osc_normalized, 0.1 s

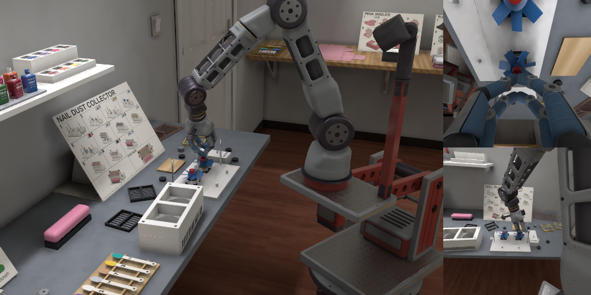R 639 -277 864, -31 -18 -94, 55 -83 -2, 0, tips 18 -4 146, 18 5 144, -18 5 146, -18 -5 146. Base. Camera 1489 955 1530, -55 -73 -40, -80 60 0

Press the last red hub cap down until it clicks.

[0.001, 0.001, 0.002, 0.000, 0.000, 0.000, 1.00, 0.000, 0.000, 0.000, 0.000, 0.000, 0.000, 0.000, 0.000, 0.000, 0.000, 0.000, 0.000, 0.000, 0.000, 0.000]
